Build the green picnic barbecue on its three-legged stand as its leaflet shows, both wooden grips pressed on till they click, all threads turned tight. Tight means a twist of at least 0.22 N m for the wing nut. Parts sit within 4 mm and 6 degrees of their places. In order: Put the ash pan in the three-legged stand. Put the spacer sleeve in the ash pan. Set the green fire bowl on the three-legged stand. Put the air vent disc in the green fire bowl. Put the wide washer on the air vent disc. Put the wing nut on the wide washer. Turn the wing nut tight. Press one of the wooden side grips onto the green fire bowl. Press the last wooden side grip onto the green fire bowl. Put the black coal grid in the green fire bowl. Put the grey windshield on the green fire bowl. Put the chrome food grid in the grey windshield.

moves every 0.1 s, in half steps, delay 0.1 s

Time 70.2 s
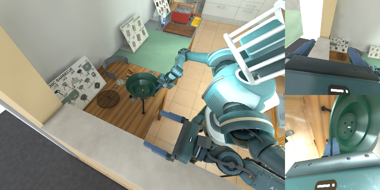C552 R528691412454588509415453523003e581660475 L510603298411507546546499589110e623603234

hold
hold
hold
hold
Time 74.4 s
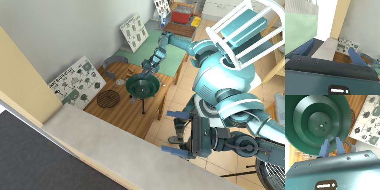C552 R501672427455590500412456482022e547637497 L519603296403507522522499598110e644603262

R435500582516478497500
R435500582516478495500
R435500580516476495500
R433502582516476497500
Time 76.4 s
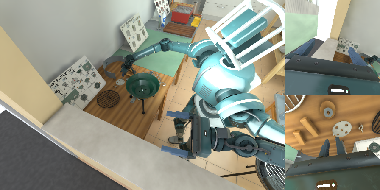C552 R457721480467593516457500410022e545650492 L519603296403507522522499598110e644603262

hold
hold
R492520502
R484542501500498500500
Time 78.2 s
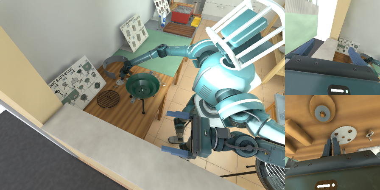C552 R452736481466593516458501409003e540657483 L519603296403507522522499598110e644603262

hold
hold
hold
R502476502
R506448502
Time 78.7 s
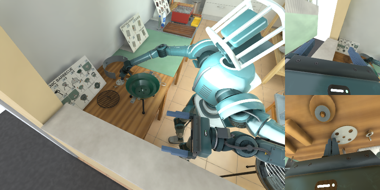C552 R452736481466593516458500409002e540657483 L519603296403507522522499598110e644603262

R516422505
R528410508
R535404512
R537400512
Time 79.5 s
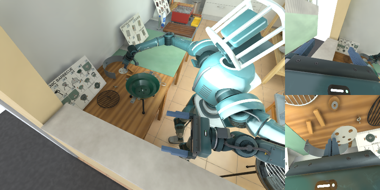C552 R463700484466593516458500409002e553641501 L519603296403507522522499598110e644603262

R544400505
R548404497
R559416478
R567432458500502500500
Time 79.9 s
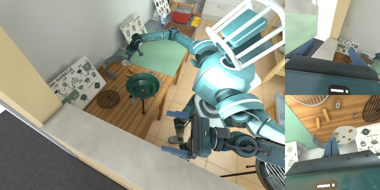C552 R473679485466592516458500409002e560634507 L519603296403507522522499598110e644603262

R572454438
R573474426
R571492416
R565504412
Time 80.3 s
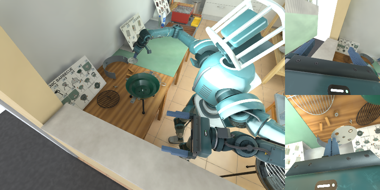C552 R488668474465592517457500410002e566632509 L519603296403507522522499598110e644603262

R554516405
R540526402500500500500e455504477
R520542401e438510464
R500552406
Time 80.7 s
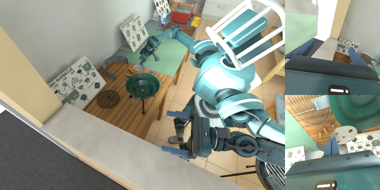C552 R499671455465592517457501410002e561632507 L519603296403507522522499598110e644603262

R483562413
R473562424
R474552440
R480536459
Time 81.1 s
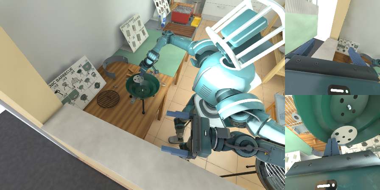C552 R497683437466592517457501410002e546638496 L519603296403507522522499598110e644603262

R489518479
hold
hold
hold
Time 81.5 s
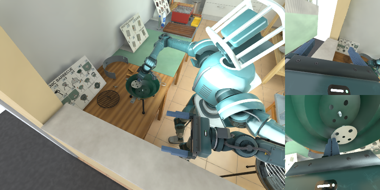C552 R494688431466592517457501410002e542641491 L519603296403507522522499598110e644603262

hold
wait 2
R517506491
R535512484
R545514479500498500500
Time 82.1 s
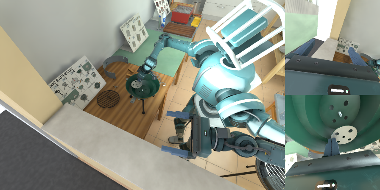C552 R496688431466592517457501410002e542641491 L519603296403507522522499598110e644603262

R543514479500496500500
R535520482
R525526487
R510524495
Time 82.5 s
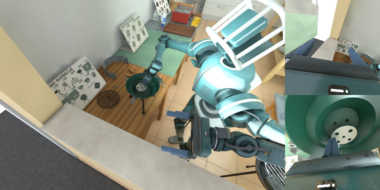C552 R504692427465592516459501409002e542643491 L519603296403507522522499598110e644603262

R502520498
R500516500
R500512500
R500512500
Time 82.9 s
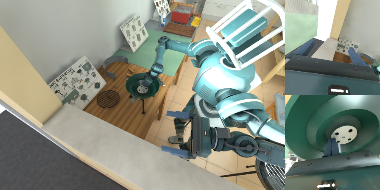C552 R506696426465592516459501409002e542645490 L519603296403507522522499598110e644603262

R500512500
hold
hold
R500500500
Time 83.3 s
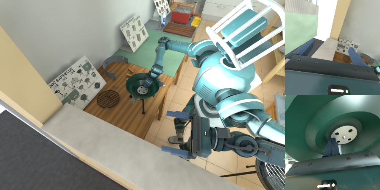C552 R506698426465592516459501409002e542646490 L519603296403507522522499598110e644603262

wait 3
R500506500
R500512500
R500512500
R500504500500500500513
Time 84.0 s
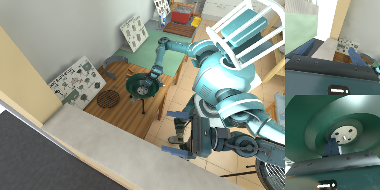C552 R506700426465592516459500409002e542647490 L519603296403507522522499598110e644603262

hold
hold
hold
hold
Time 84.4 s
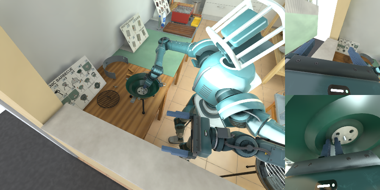C552 R506700426465592516458500409014e542647490 L519603296403507522522499598110e644603262

hold
R504480498498502502500
R504458498496506502503
R490448505492516504500
R473452516488528503504
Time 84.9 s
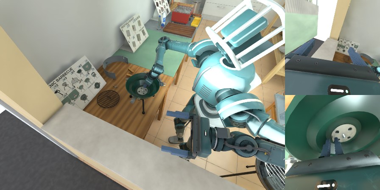C552 R506696426465592516457499410015e542645491 L519603296403507522522499598110e644603262

R461458524484534505500
R456464527484534505500
R454468527484534505500
R454468527484534505504
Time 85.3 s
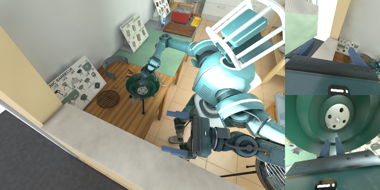C552 R499687430465593514438489422019e544642493 L519603296403507522522499598110e644603262

R454466527484534505500
R454466527484534505500
R454466525486534505500
R454466525486534505504
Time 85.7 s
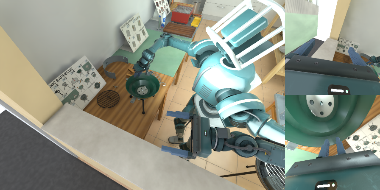C552 R489680436466593511421478442023e544640494 L519603296403507522522499598110e644603262

R454466525484534505500
R456468527484534505500
R456468527484534505500
R454468527486534505504
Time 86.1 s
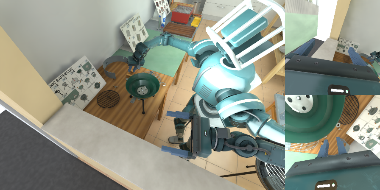C552 R480673441466593510410470467027e544638494 L519603296403507522522499598110e644603262

R458472526486534503500
R462480524484534503500
R468490526484534503500
R474498527484534505504
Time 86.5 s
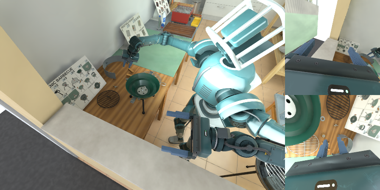C552 R471667446466594508406466494031e542637492 L519603296403507522522499598110e644603262

R480508525484534505500
R487518523486534503500
R493528522486534501500
R499538522484534503504
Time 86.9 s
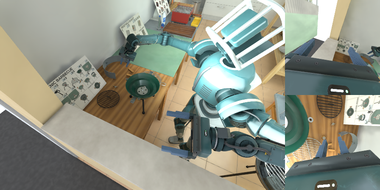C552 R466668452465594505409465522035e542638493 L519603296403507522522499598110e644603262

R505548522484534503500
R509552523484534503500
R511556523484534501500
R511558521484534501503e527514520
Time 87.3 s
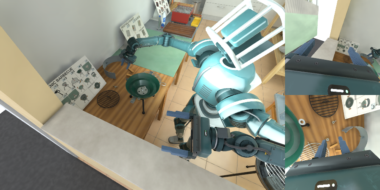C552 R467678456465594503418468548039e547642496 L519603296403507522522499598110e644603262

R511558521486534501500
R513556521486534501500
R513558521484534501500
R511558521484534501500
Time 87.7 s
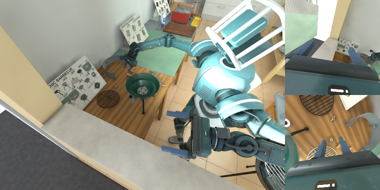C552 R469690461465594502434474570042e552646499 L519603296403507522522499598110e644603262

R511558521484534501500
R513558523484534501500
R513558523484534499500
R511556521484534499500
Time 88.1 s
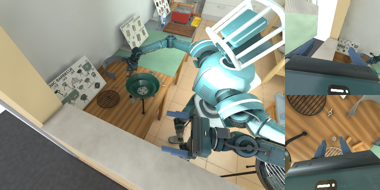C552 R471702465465594499454484587042e557649502 L519603296403507522522499598110e644603262

R511556521484534501500
R511556521484534501500
R511552519486530499500
R509544515488524499500
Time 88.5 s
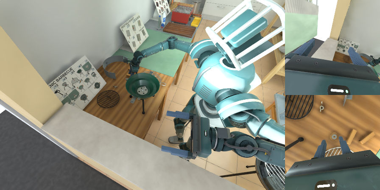C552 R474714470465594497478495597042e561652503 L519603296403507522522499598110e644603262

R505526510494514500500
hold
hold
hold
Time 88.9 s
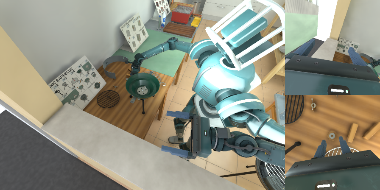C552 R475720472465594496489500599042e562654503 L519603296403507522522499598110e644603262

hold
R492516496
R484532495
R482538495
R484534497
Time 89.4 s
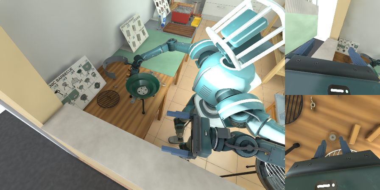C552 R473725471465594496489500599042e560656502 L519603296403507522522499598110e644603262

R488530497
R490526499
R492522500
R494518500
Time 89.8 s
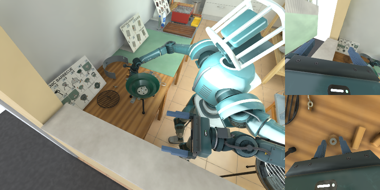C552 R470731471465594496489500599042e558659498 L519603296403507522522499598110e644603262

hold
hold
R500500500
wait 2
R500500500500500500460
